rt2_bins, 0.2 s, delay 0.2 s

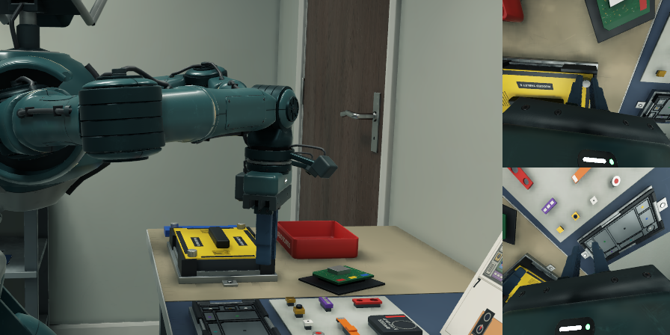R 383 -296 98, 0 -1 -100, -41 -91 1, 23. L 422 -93 59, 0 1 -100, -16 -99 -1, 14. Base. Camera 160 -1318 371, 19 97 -14, 98 -19 3

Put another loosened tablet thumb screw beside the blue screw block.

0 128 128 128 128 128 128 203 128 128 128 128 128 128 235 128 128 128
